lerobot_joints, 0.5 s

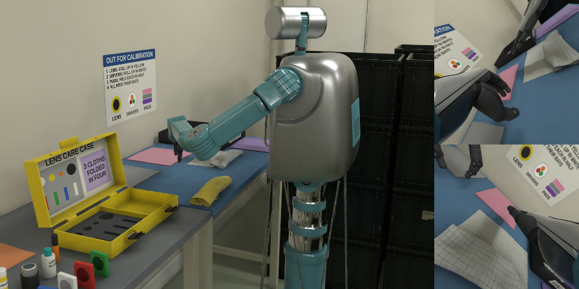R joints 58 49 -84 125 13 -77 83, 454 -174 873, 12 0 -99, 99 -1 12, 30, tips 57 103 74, 27 144 97, 4 154 102. L joints 54 32 -63 92 64 -41 -12, 531 40 888, 13 -22 -97, -51 82 -26, 40, tips 15 -19 124, 21 -74 125, 4 -74 125. Torso joints 326. Base. Camera -378 1782 1462, 38 -89 -26, -92 -39 1
{"right_j1.pos": 58.4, "right_j2.pos": 49.0, "right_j3.pos": -84.0, "right_j4.pos": 124.8, "right_j5.pos": 12.7, "right_j6.pos": -77.2, "right_j7.pos": 83.1, "right_grip.pos": 31, "right_thumb_x.pos": 57.1, "right_thumb_y.pos": 103.4, "right_thumb_z.pos": 74.4, "right_index_x.pos": 26.9, "right_index_y.pos": 143.6, "right_index_z.pos": 96.8, "right_middle_x.pos": 4.4, "right_middle_y.pos": 153.5, "right_middle_z.pos": 102.0, "left_j1.pos": 54.4, "left_j2.pos": 31.7, "left_j3.pos": -62.9, "left_j4.pos": 91.7, "left_j5.pos": 64.5, "left_j6.pos": -41.1, "left_j7.pos": -11.5, "left_grip.pos": 42, "left_thumb_x.pos": 14.8, "left_thumb_y.pos": -19.1, "left_thumb_z.pos": 124.2, "left_index_x.pos": 21.1, "left_index_y.pos": -74.1, "left_index_z.pos": 125.2, "left_middle_x.pos": 4.2, "left_middle_y.pos": -74.1, "left_middle_z.pos": 125.0, "t1.pos": 325.7, "forward.pos": 0.0, "left.pos": 0.0, "turn_left.pos": 0.0}

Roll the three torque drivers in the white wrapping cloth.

{"right_j1.pos": 47.8, "right_j2.pos": 51.9, "right_j3.pos": -90.2, "right_j4.pos": 131.7, "right_j5.pos": -11.4, "right_j6.pos": -80.2, "right_j7.pos": 92.3, "right_grip.pos": 31, "right_thumb_x.pos": 55.9, "right_thumb_y.pos": 103.5, "right_thumb_z.pos": 74.3, "right_index_x.pos": 27.1, "right_index_y.pos": 143.6, "right_index_z.pos": 96.8, "right_middle_x.pos": 4.4, "right_middle_y.pos": 152.8, "right_middle_z.pos": 102.8, "left_j1.pos": 54.4, "left_j2.pos": 31.7, "left_j3.pos": -62.9, "left_j4.pos": 91.9, "left_j5.pos": 64.3, "left_j6.pos": -41.3, "left_j7.pos": -11.3, "left_grip.pos": 42, "left_thumb_x.pos": 14.9, "left_thumb_y.pos": -18.9, "left_thumb_z.pos": 124.2, "left_index_x.pos": 21.1, "left_index_y.pos": -74.1, "left_index_z.pos": 125.2, "left_middle_x.pos": 4.2, "left_middle_y.pos": -74.2, "left_middle_z.pos": 125.0, "t1.pos": 324.5, "forward.pos": -0.3, "left.pos": -0.1, "turn_left.pos": 0.0}
